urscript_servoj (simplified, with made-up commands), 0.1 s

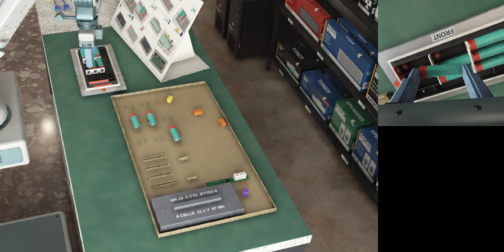R joints 1 36 46 120 -40 41 -94, 412 250 72, 0 0 -100, 27 96 0, 64. Torso joints 548. Base. Camera 219 -1300 1105, 25 71 -65, 95 -30 4
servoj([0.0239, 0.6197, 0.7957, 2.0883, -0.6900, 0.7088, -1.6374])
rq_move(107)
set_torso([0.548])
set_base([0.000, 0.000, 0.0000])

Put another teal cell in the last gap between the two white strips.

servoj([0.0089, 0.6535, 0.8321, 2.0883, -0.7475, 0.7154, -1.7653])
rq_move(130)
set_base([0.000, 0.000, 0.0004])
